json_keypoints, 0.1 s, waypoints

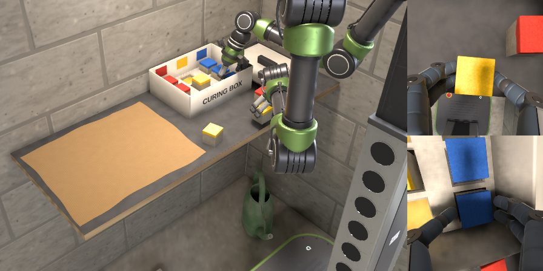R 592 -98 62, 20 -26 -95, -6 -97 25, 52, tips 0 -35 144, 12 35 146, -12 35 146. L 389 -42 43, 43 0 -90, 1 -100 0, 43, tips 0 30 144, 12 -30 146, -12 -30 146. Base. Camera -476 1037 1025, 57 -53 -63, -67 -74 1
{"right": {"points": [568.8, -66.4, 175.0, 594.4, -62.8, 52.3, 590.3, -132.6, 70.8], "thumb": [0.0, -34.6, 143.9], "index": [11.5, 34.6, 146.3], "middle": [-11.5, 35.2, 146.2]}, "left": {"points": [337.5, -42.8, 151.9, 388.9, -74.1, 43.3, 388.5, -10.6, 43.4], "thumb": [0.0, 30.1, 144.2], "index": [11.5, -30.4, 145.9], "middle": [-11.5, -30.3, 145.9]}, "base": [0.0, 0.0, 0.000]}

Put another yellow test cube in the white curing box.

{"right": {"points": [562.3, -73.9, 227.5, 588.4, -64.3, 103.1, 582.8, -146.8, 125.0], "thumb": [0.0, -41.9, 144.9], "index": [11.5, 41.6, 146.3], "middle": [-11.5, 41.2, 146.2]}, "left": {"points": [351.7, -42.3, 201.5, 403.3, -66.6, 93.1, 402.9, -17.5, 93.0], "thumb": [0.0, 0.1, 132.1], "index": [11.5, -4.3, 137.9], "middle": [-11.5, -4.3, 137.9]}, "base": [-0.5, -0.3, 0.000]}
